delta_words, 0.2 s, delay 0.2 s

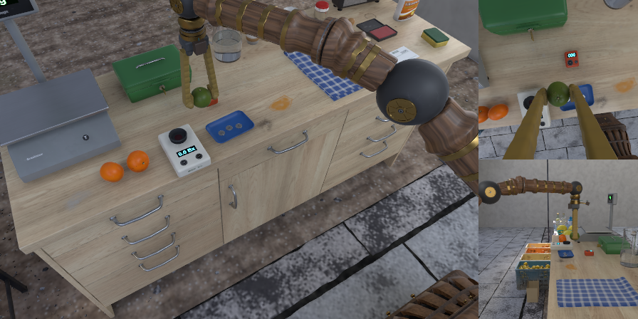R -119 743 826, 1 100 1, 87 -1 49, 62. Camera 867, 0 79 61, 100 0 0

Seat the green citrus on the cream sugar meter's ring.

R left 55 down 3 near 75 tipaway 0 close 4
